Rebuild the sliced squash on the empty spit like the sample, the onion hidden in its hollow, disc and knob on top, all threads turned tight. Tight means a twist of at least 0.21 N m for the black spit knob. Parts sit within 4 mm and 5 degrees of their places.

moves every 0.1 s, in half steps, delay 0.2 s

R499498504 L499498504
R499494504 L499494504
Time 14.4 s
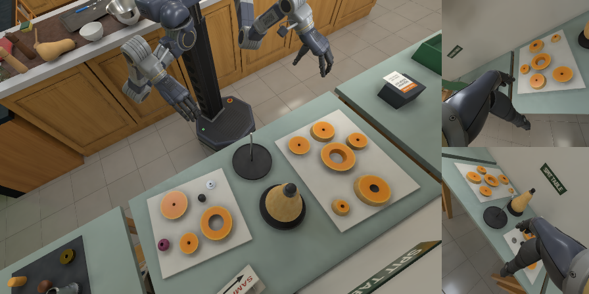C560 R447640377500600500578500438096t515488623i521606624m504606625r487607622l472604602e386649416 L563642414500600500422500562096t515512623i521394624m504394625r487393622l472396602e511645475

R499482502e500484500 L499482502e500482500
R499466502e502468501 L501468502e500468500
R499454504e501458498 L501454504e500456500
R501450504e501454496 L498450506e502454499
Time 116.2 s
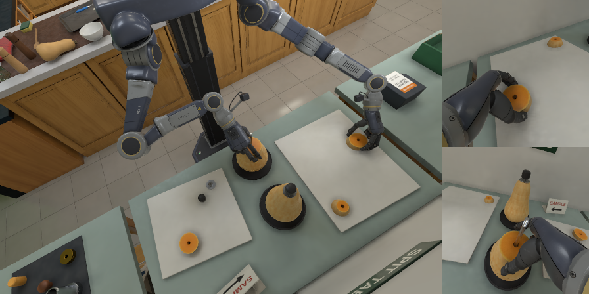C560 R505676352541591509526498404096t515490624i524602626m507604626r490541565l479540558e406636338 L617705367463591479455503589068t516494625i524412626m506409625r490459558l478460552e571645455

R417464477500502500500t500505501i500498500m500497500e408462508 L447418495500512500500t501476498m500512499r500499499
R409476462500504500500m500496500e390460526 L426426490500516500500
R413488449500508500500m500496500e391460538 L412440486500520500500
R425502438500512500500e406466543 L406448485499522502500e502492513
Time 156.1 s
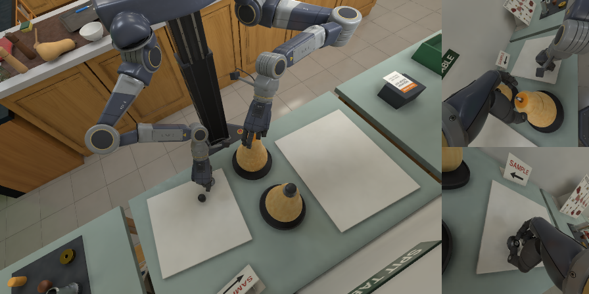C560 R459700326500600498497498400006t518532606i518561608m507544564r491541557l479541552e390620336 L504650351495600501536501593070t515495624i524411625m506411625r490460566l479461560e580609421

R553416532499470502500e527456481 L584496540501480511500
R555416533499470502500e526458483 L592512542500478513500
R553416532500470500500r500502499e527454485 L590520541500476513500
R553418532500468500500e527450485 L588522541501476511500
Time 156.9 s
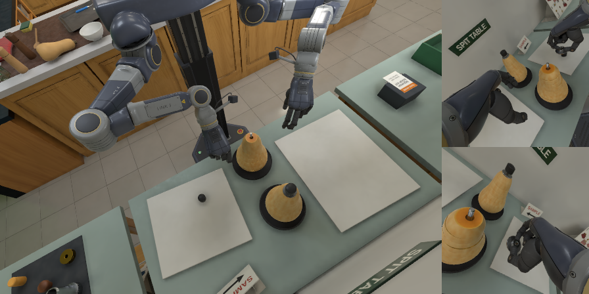C560 R481662338500600498540498408006t518532606i518561608m507545563r490543555l478542551e400599329 L538649366480598497505504600070t515495624i524411625m506411625r490460566l479461560e585614459

R566444538500474500500e559472492 L588522541501476511500e469520570
R568472539500480500500e571488494 L590522541501476511500e468520559
R559496534500486500500e568500495 L584520540501478511500e469520547
R543508525501492498500e551508498 L575518537501480511500e473518534
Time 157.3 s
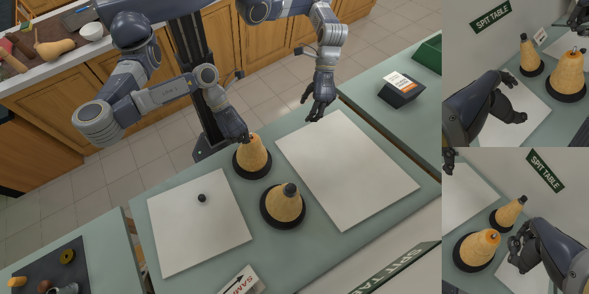C560 R495648346501600498559498419006t518532606i518561608m507545563r490543555l478542551e410590328 L558653374472596493487503599070t515495624i524411625m506411625r490460566l479461560e579620478

R523510515 L562514531502484507500e482510524
L544508521501488504500e490504514
R498500501 L526504512501492502500
hold
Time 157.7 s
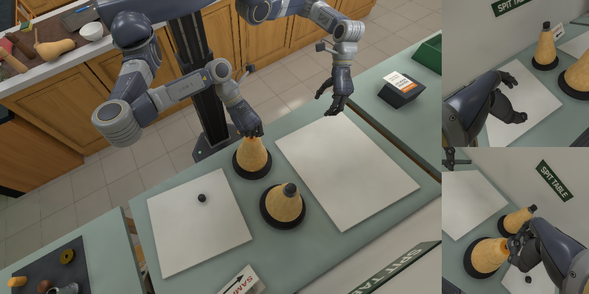C560 R504650351501600498563498422006t518532606i518561608m507545563r490543555l478542551e422591327 L574657381466594490473501596070t515495624i524411625m506411625r490460566l479461560e572624487

L499500502
L498498501
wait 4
R494498500 L494498498
hold
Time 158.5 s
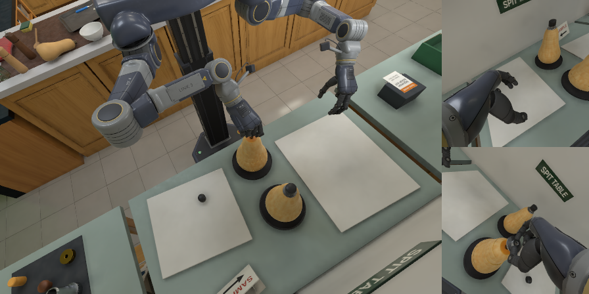C560 R504650351501600498563497422006t518532606i518561608m507545563r490543555l478542551e422591327 L576658382466593489471500596070t515495624i524411625m506411625r490460566l479461560e572624488

hold
hold
R498502499
R498506499502500501500
R498508499
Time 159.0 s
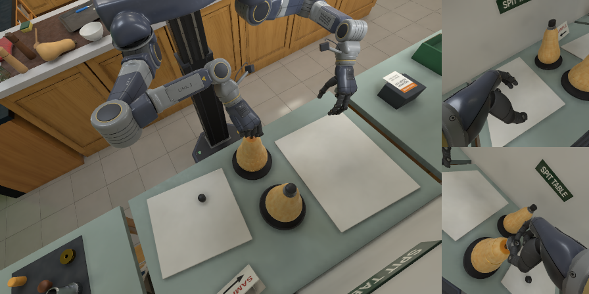C560 R503649351502600498563497422006t518532606i518561608m507545563r490543555l478542551e422591327 L576658382466593490471500596070t515495624i524411625m506411625r490460566l479461560e572624488

R498510499
R498510501
R498508501
R498508501
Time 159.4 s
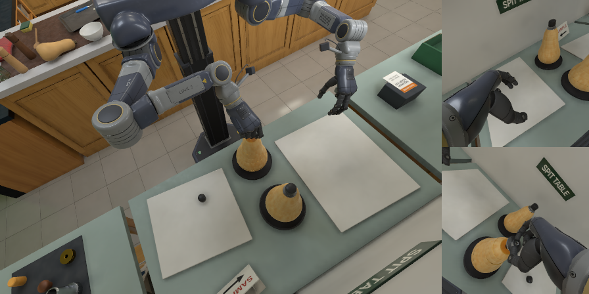C560 R504651351501600499563499422006t518532606i518561608m507545563r490543555l478542551e422592327 L576658382466593490471500596070t515495624i524411625m506411625r490460566l479461560e572624488

R498508501
R498506501
hold
hold
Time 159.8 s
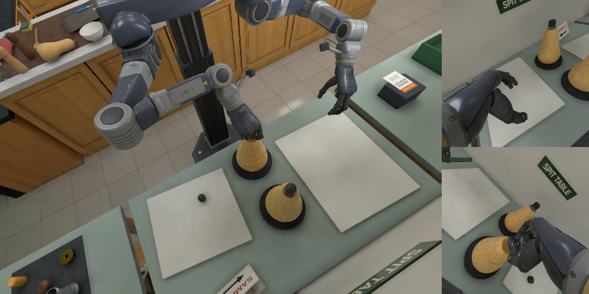C560 R504654351501600499563498422006t518532606i518561608m507545563r490543555l478542551e422594327 L576658382466593489471500596070t515495624i524411625m506411625r490460566l479461560e572624488

hold
R496512501
R496524501
R498522501
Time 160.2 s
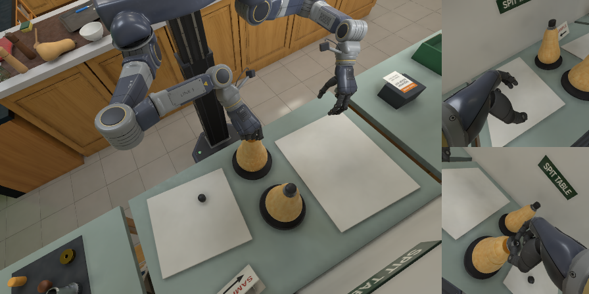C560 R504654351501600499563498422006t518532606i518561608m507545563r490543555l478542551e422594327 L576658382466593490471500596070t515495624i524411625m506411625r490460566l479461560e572624488

R498514501t499503498i500496498
R498506501t500501500i500499500
Rt500499500i500501500e502494501
Rt500497501i500502500
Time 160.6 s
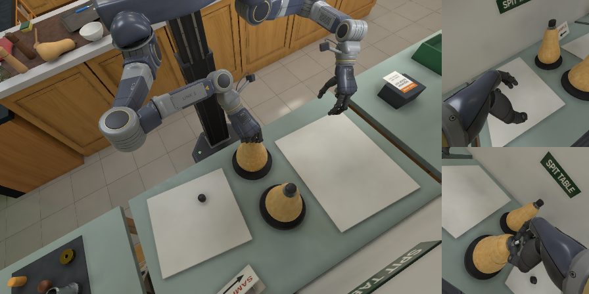C560 R504659351501600499563498422006t518532606i518561608m507545563r490543555l478542551e422597327 L576658382466593490471500596070t515495624i524411625m506411625r490460566l479461560e572624488

Rt500496500i500503500
R496500499t500495501i500504500
Rt499495500i499506500m500499505r500498504l501498502
Rm500498507r500499503l500498505
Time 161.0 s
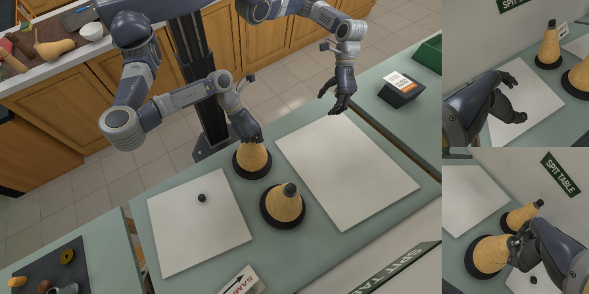C560 R504659351501600499563498422011t518528607i518564608m507545563r490543555l478542551e422596327 L576658382466593490471500596070t515495624i524411625m506411625r490460566l479461560e572624488

Rt499498499m500498507r500498506l500499504
Rm500500506l500499503
R498494501l500500502
R498472501m500501503r500500502
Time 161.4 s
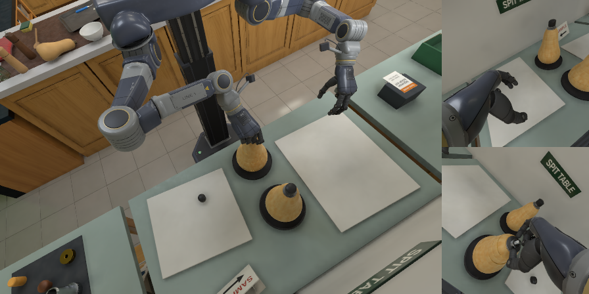C560 R504659351501600499563498422017t517524607i517569608m507543571r490541561l478540555e422596327 L576658382466593490471500596070t515495624i524411625m506411625r490460566l479461560e572624488

R496448501r500500502l501500502
R487430494500502500500r500500502e484462504
R475430484500506500500r500500502l500500502e468460503
R453474469500512500500r500500502l500500502e447486503
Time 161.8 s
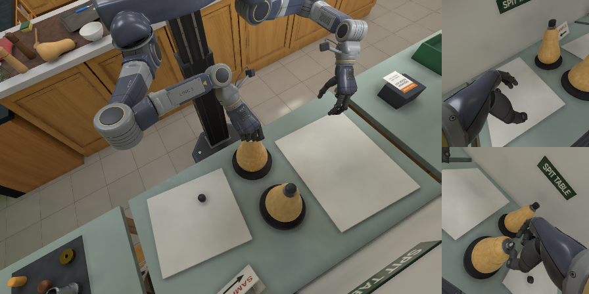C560 R503651350501600499563498422018t517524606i517569608m507544574r490540564l479539558e421594327 L576658382466593490471500596070t515495624i524411625m506411625r490460566l479461560e572624488

R436526456500518500500e430514502
R427550449502520501500e424522509
R428554447502522501500e426522511
R429554450500522500500
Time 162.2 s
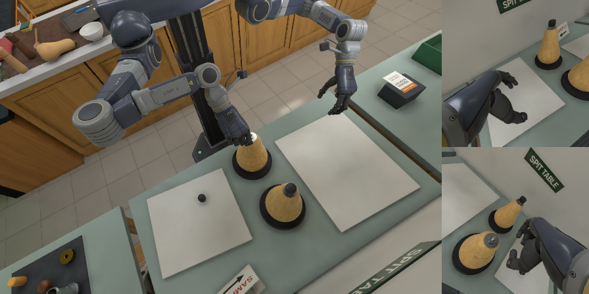C560 R493649343501600499554498416018t517524606i517569608m507544574r490540566l478539560e410590328 L576658382466593489471500596070t515495624i524411625m506411625r490460566l479461560e572624488

R429552450500520500500
R429554450499520502500e432524524 Le502502499
R429552450499520502500e438518525 Le503500497
R429554450500520500500e441520529 Le503498497
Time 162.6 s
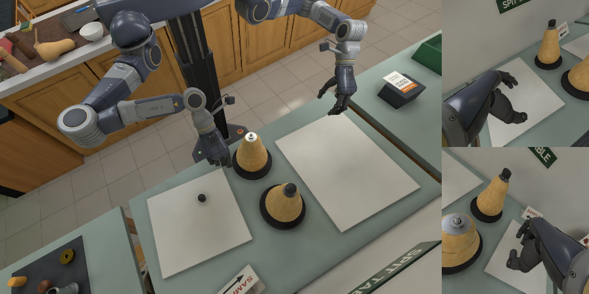C560 R477661331501600500540500408018t517524606i517569608m507544574r490540566l478539560e393596331 L575658382466593490471500596070t515495624i524411625m506411625r490460566l479461560e572624488

R429554450500520500500e445524532
R431554450500520500500e449524531
R433554453500520500500e458522529
R441558460500518500500e472524523
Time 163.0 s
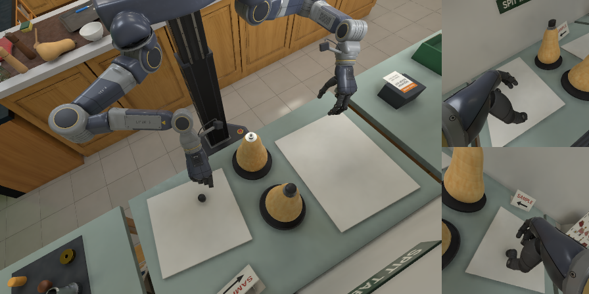C560 R462673320500600500526500403018t517524606i517569608m507544574r490540566l478539560e380601338 L575657382466593490471500596070t515495624i524411625m506411625r490460566l479461560e572624488

R455560468500514500500
R472552481498508499500
R486538492498504501500
R494520498
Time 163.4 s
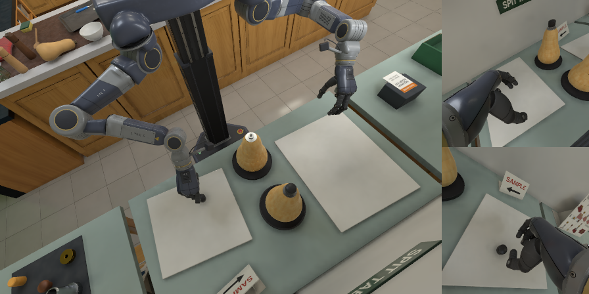C560 R450687311500600501514501401018t517524606i517569608m507544574r490540566l478539560e373606343 L575657382466593490471500596070t515495624i524411625m506411625r490460566l479461560e572624488

R499506502500500500500
hold
hold
hold
hold
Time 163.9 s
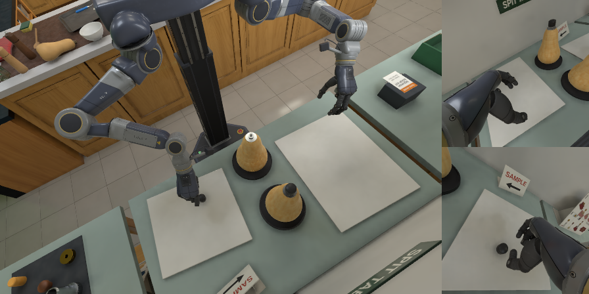C560 R449691311500600500513500401018t517524606i517569608m507544574r490540566l478539560e373610344 L575657382466593490471500596070t515495624i524411625m506411625r490460566l479461560e572624488

R499498502
R501498502
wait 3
Rt500500502i500501502m500500501
Rt501495508i500508510m499501511
Rt502482517i501522517m498510532
Rt499470515i504530513m499538546
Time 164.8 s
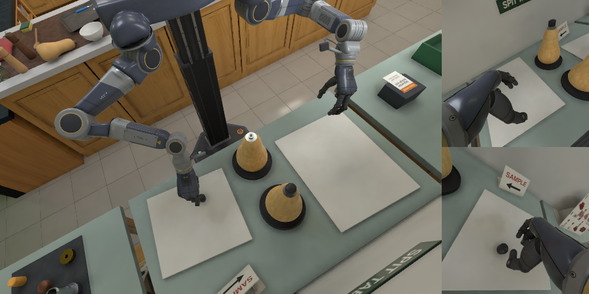C560 R450690311500600500513500401018t517524607i517570608m507544575r490540566l478539560e373610344 L575657382466593490471500596070t515495624i524411625m506411625r490460566l479461560e572624488

Rt498471507i505522505m501559536
Rt498483500i506510500m502543517
Rt499493499i504505499m501524501
Rt499497499m500511499
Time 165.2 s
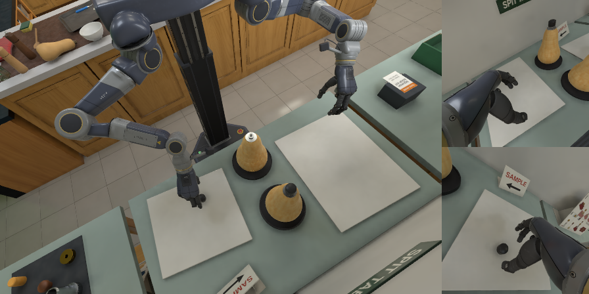C560 R450690311500600500513500401079t517496624i520601625m505579623r490540566l478539560e373610344 L575657382466593490471500596070t515495624i524411625m506411625r490460566l479461560e572624488

hold
hold
hold
hold
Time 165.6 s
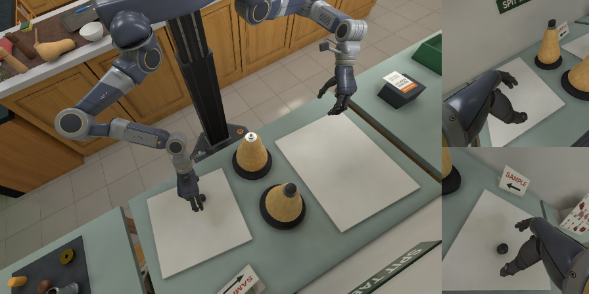C560 R450690311500600500513500401096t515488623i524605624m506606625r490540566l478539560e373610344 L575657382466593490471500596070t515495624i524411625m506411625r490460566l479461560e572624488

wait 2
Rt500502501i500498501m500498501
R500500500t500515502i500488501m500490501
R500504500t500517501i500486501m500487500
R499506502i500489500m500489500
R498506501t500511500i500490500m500489500
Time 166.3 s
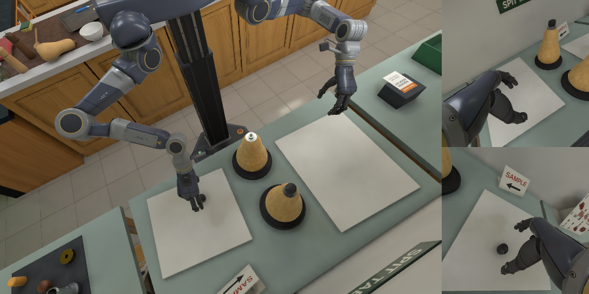C560 R450691310500600500513500401087t515497625i524597626m506600626r490540566l478539560e373611344 L575657382466593490471500596070t515495624i524411625m506411625r490460566l479461560e572624488

R498504501i500489500m500488500
R499504502t500507501i500490500m500488500
R499506502t500504500i500496500m500495500
R499506502i500496500m500495500
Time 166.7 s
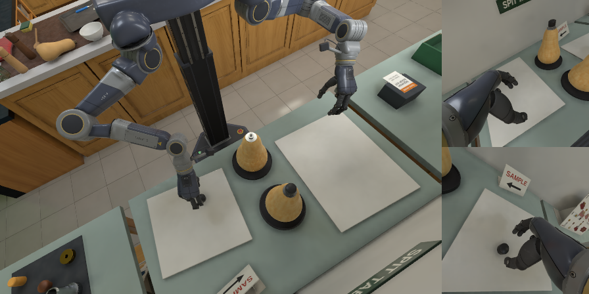C560 R450692310500600500513500401058t515510625i524583626m506585625r490540566l478539560e373611344 L575657382466593490471500596070t515495624i524411625m506411625r490460566l479461560e572624488

R499504502t500502500m500496500
R499504502t500499500i500499500m500499500e503500497
R499506502t500506499i500497499m500497499l500500499e503500497
R498504501t500503500i500499500m500499500e502502499
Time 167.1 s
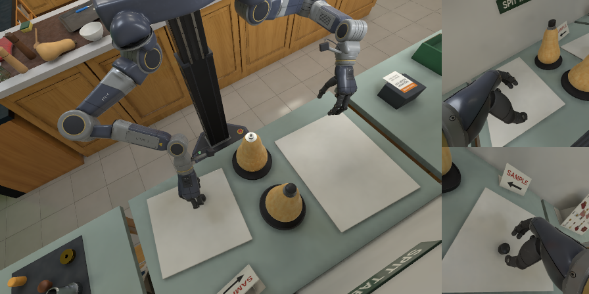C560 R450693311500600500513500401049t515514625i524578626m506578626r490540566l478539560e373612344 L575658382466593490471500596070t515495624i524411625m506411625r490460566l479461560e572624488

R499504502t500505500i500497500m500497500e500504500
R499508502i500496500m500497500l501500500e502504499
R499530502500502500500t500504500i500495500m500495500e506520500
R498548501t500504500i500495500m500495500e510534503
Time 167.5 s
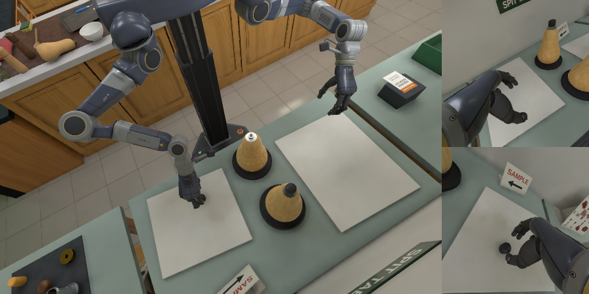C560 R450695311500600500513500401043t515518624i524575626m506576625r490540566l478539559e374613344 L575657382466593490471500596070t515495624i524411625m506411625r490460566l479461560e572624488

R499546502t500504500i500495500m500495500e507532504
R500534500t500504500i500495500m500495500e508520500
R499518502t500505500i500495500m500495500e504512501
Rt500505500i500495500m500495500e499506502
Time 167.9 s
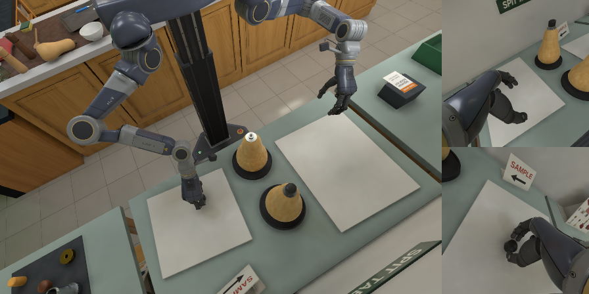C560 R450704311500600500512500401032t515522625i524569625m506570625r490540566l479539559e375618344 L575657382466593490471500596070t515495624i524411625m506411625r490460566l479461560e572624488

Rt499500500i500495500m501500500
Rt500504499i500498499m500498499
Rt501513497i499496498m500495498r500500498l500500498
Rt502520495i499493498m500492497r500500497
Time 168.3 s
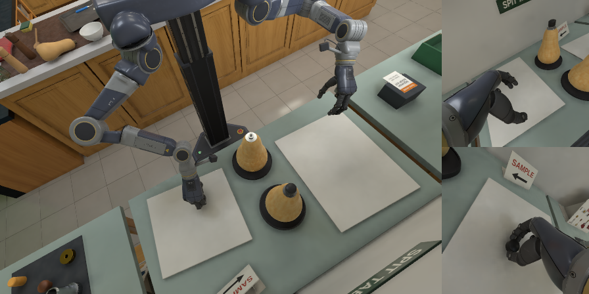C560 R450705311500600500512500401027t515524625i524564626m506567626r490540566l479539559e376620345 L575658382466593490471500596070t515495624i524411625m506411625r490460566l479461560e572624488

Rt502518495m500492497l500500497
Ri498491498m500490497r500500497
Rt501517495i498490497r500500497l501501498
Rr500500497l501501498
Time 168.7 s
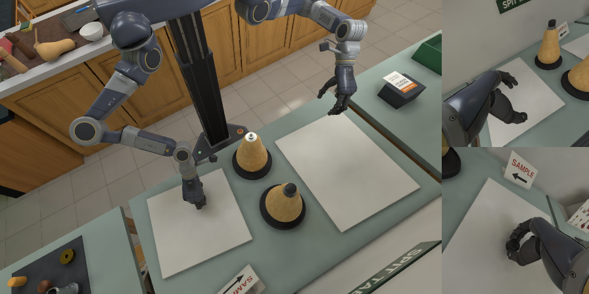C560 R450705311500600500512500401024t515527624i524565626m506567625r490540563l479539557e376620345 L575657382466593490471500596070t515495624i524411625m506411625r490460566l479461560e572624488

Rt502518495m499490496r500500497l500501498
Rt502519495l500500498
Rr500501497l500500498
Rt502520494i498490497l500501498
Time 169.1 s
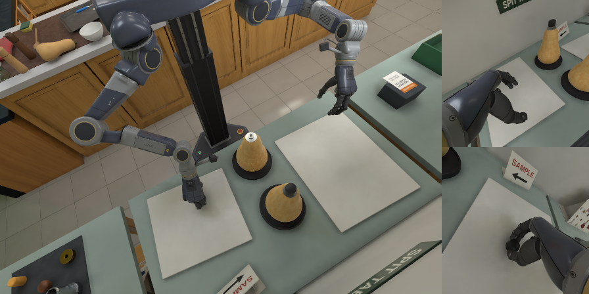C560 R450705311500600500512500401024t515527624i524564625m506566625r490540559l479540554e376620345 L575657382466593490471500596070t515495624i524411625m506411625r490460566l479461560e572624488

hold
Rr499501499l500501499
R498496501
R499474502
R501448502500498500500r500501499e494464492
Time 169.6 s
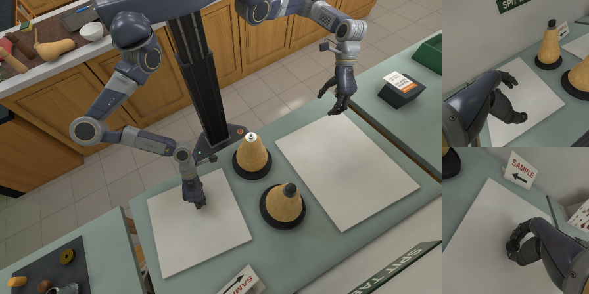C560 R450705311500600500512500401024t515527624i524565625m506566625r490541557l478541552e376620345 L575657382466593490471500596070t515495624i524411625m506411625r490460566l479461560e572624488

R513426512500494500500e495452488
R529414523500488500500e503448484
R542418535500482500500e512452481
R552426543500476500500e523458478
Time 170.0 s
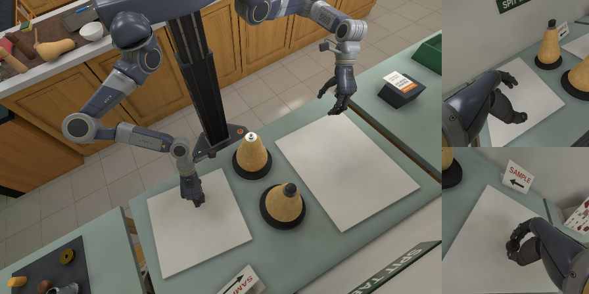C560 R451695312500600500514500401024t515527624i524565625m505566625r490542556l478542551e374614343 L575657382466593490471500596070t515495624i524411625m506411625r490460566l479461560e572624488

R557430546500474500500e530462476
R559430547500476500500e535460473
R557430546500476500500e537462475
R557430546500474500500e540462478 Le501498498
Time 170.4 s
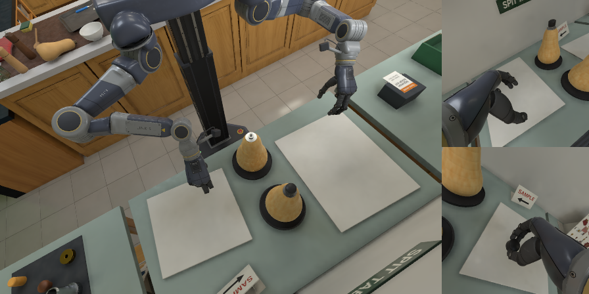C560 R462678320500600500530500405024t515527624i524565625m505566625r490543556l478542551e379604339 L575658382466593490471500596070t515495624i524411625m506411625r490460566l479461560e572624488

R557430546500474500500e542462479
R557430546501476498500e543458481
R557430546501476498500
R557430546500474500500
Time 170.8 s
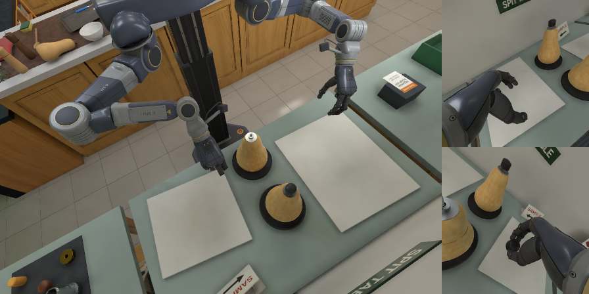C560 R476662330500600499548500412024t515527624i524565625m505566625r490543556l478542551e388595334 L575658382466593490471500596070t515495624i524411625m506411625r490460566l479461560e572624488

R560434549500476500500
R562444550500476500500e566470488
R562466550500480500500e572480488
R560486549502484499500e574494491
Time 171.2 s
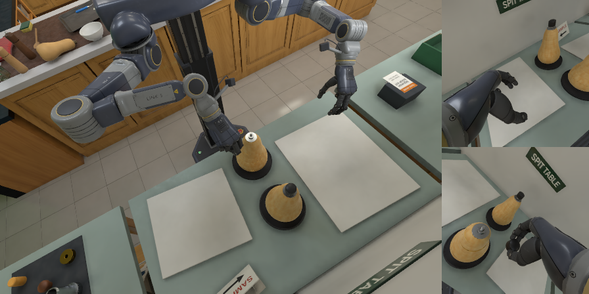C560 R489647340500600499564499423024t515527624i524565625m505566625r490543556l478542551e400587330 L575657382466593490471500596070t515495624i524411625m506411625r490460566l479461560e572624488

R545502538502490499500
R529510523500494500500
R511508512
hold
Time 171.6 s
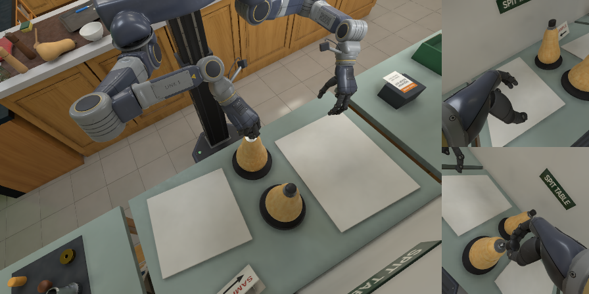C560 R502643350500600500573500431024t515527624i524565625m505566625r490543556l478542551e415585328 L576658382466593490471500596070t515495624i524411625m506411625r490460566l479461560e572624488

hold
hold
hold
hold
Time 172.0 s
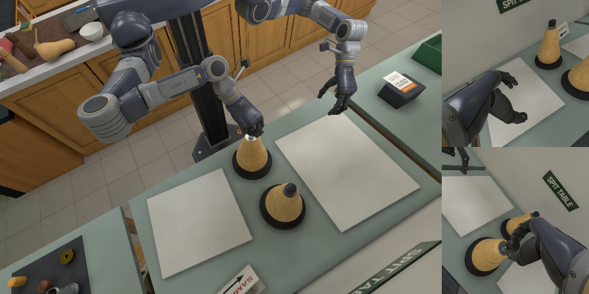C560 R504644351500600500574500432024t515527624i524565625m505566625r490543556l478542551e417585328 L576658382466593490471500596070t515495624i524411625m506411625r490460566l479461560e572624488

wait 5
R498502501
R498506501
R498510501
R498510501
